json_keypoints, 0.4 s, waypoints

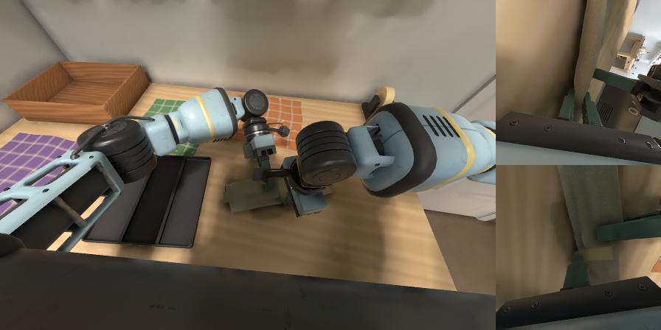R 392 -83 28, 10 2 -100, 95 28 10, 0. L 436 -27 22, -79 -28 -55, -52 -18 83, 15. Base. Head 5 55. Camera 208 6 431, 57 5 -82, 9 -100 0
{"right": {"points": [380.6, -85.1, 147.0, 382.8, -85.6, 26.6, 401.8, -79.9, 28.6]}, "left": {"points": [530.1, 6.1, 88.3, 426.7, -30.5, 36.6, 444.7, -24.0, 7.6]}, "base": [0.0, 0.0, 0.000], "head": [0.087, 0.961]}

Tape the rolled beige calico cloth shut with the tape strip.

{"right": {"points": [378.9, -86.2, 142.2, 376.5, -88.0, 21.8, 395.9, -82.3, 23.1]}, "left": {"points": [530.1, 6.1, 88.2, 427.6, -30.1, 35.0, 443.8, -24.3, 9.1]}, "base": [-0.1, 0.0, 0.000]}
